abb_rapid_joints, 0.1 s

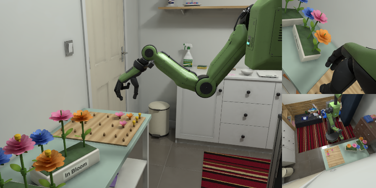R joints 29 -5 98 -92 -11, 604 -117 281, -2 -4 -100, 98 19 -2, 45, tips 15 17 125, 24 76 126, 6 77 126, -10 40 66. Torso joints 814. Base. Camera 410 969 643, 12 -95 -30, -99 -12 -1
MoveAbsJ [29.5,-4.6,97.5,-91.5,-10.7], vmax, fine, tool0;
g_MoveTo 44.8;
Set_thumb [14.9,16.8,124.6];
Set_index [23.8,76.4,125.6];
Set_middle [6.4,76.7,125.6];
Set_ring [-10.0,40.2,66.0];
Set_torso [814.3];
Set_base [0.0,0.0,0.0];

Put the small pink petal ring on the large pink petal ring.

MoveAbsJ [29.5,-4.7,97.4,-91.5,-10.8], vmax, fine, tool0;
g_MoveTo 44.9;
Set_thumb [15.0,16.6,124.6];
Set_ring [-10.0,40.2,65.9];
Set_base [-0.6,0.0,-1.2];
